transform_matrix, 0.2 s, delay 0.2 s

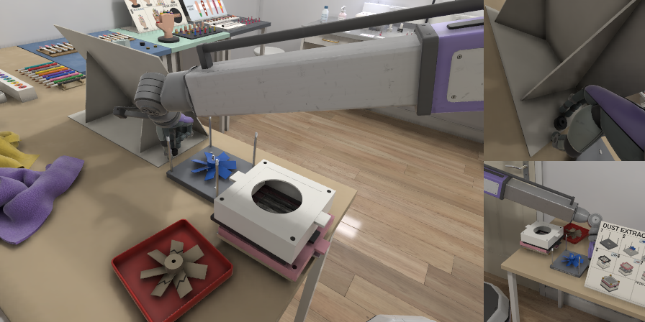R 871 41 778, 0 0 -100, 46 -89 0, 38, tips 15 21 122, 24 74 123, 6 74 123, -8 32 79, -18 32 70. Base. Camera 391 517 1216, 40 -71 -58, -85 -52 5
matrix: 0.889 0.457 -0.004 0.871 0.457 -0.889 -0.002 0.041 -0.004 0.000 -1.000 0.778; gripper: 0.038; thumb: 0.015 0.021 0.122; index: 0.024 0.074 0.123; middle: 0.006 0.074 0.123; ring: -0.008 0.032 0.079; little: -0.018 0.032 0.070
base: 0.000 0.000 0.000

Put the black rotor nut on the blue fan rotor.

matrix: 0.889 0.457 -0.003 0.871 0.457 -0.889 -0.003 0.041 -0.005 0.001 -1.000 0.777; gripper: 0.025; thumb: 0.015 0.028 0.122; index: 0.024 0.068 0.123; middle: 0.006 0.066 0.123; ring: -0.008 0.031 0.078
